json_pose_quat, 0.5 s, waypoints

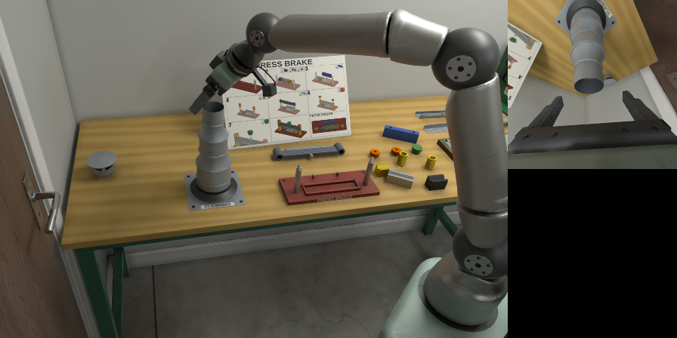R 683 84 279, 58 11 -81, -18 98 0, 105. Base. Camera 85 750 777, 45 -65 -62, -80 -60 5
{"arm": {"position": [0.683, 0.084, 0.279], "rotation": [0.308, -0.087, 0.947, 0.030], "gripper": 0.105}, "base": [0.000, 0.000, 0.000]}

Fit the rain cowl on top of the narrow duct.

{"arm": {"position": [0.817, 0.165, 0.220], "rotation": [0.371, -0.037, 0.928, 0.016]}}
